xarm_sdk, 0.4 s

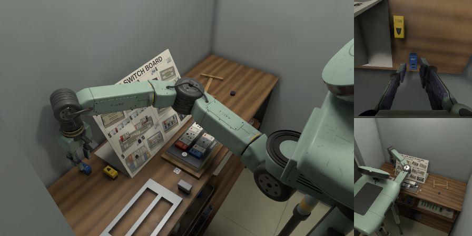R 787 243 878, 9 0 -100, -7 100 0, 32. Base. Camera 235 497 1566, 41 -60 -69, -82 -57 1
arm.set_servo_cartesian([786.6, 243.1, 878.4, -179.9, 5.2, -176.1])
arm.set_gripper_position(225)
base.move(0.0, 0.0, 0.0)

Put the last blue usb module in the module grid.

arm.set_servo_cartesian([790.7, 244.8, 849.4, -180.1, 5.2, -175.3])
base.move(0.1, 0.0, 0.0)
